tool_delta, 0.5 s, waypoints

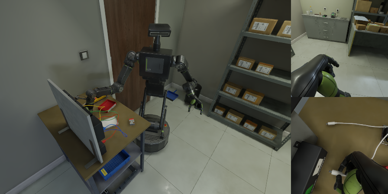R -468 869 842, 10 77 -64, -58 56 59, 1, tips 17 34 106, 19 57 109, 7 44 66, -10 42 58, -21 40 53. L 428 770 844, -21 75 -63, -95 0 32, 54, tips 15 0 125, 15 -94 126, 7 -44 74, -10 -40 66, -21 -39 59. Base. Camera 909, 2 60 80, 100 -3 0

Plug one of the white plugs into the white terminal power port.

R518499511499513505499t501503499i500497498m500500500r500500500l501500500 L500500500500500500501t500500500i500500500m500500500r500500500l500500499 B500500500
